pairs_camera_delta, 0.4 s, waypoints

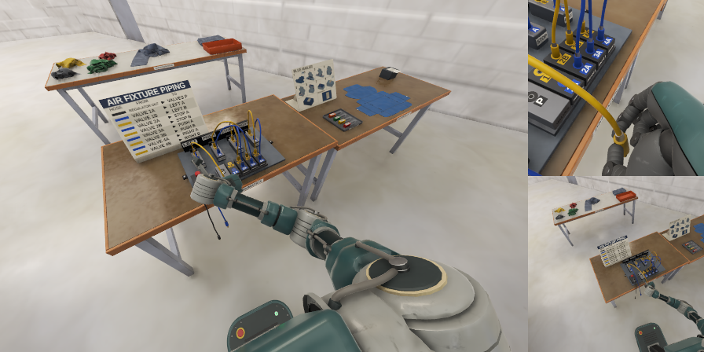R -151 48 726, -31 34 89, 80 -41 44, 0, tips 16 35 105, 19 56 109, 7 43 66, -10 40 60, -20 36 57. Base. Head -23 50. Camera 1563, 0 -64 -77

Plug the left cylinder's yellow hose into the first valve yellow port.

position x=-1 y=-105 z=+55 rotation rx=+12.1 ry=+4.7 rz=+9.4 thumb thumb_x=+3 thumb_y=+17 thumb_z=-9 index index_x=+4 index_y=-19 index_z=-13 middle middle_x=+0 middle_y=+0 middle_z=+0 ring ring_x=+0 ring_y=+0 ring_z=+0 little little_x=+1 little_y=+0 little_z=+0 | base forward=+0 left=+0 turn_left=+0.0 | head pan=+0.1 tilt=-0.1
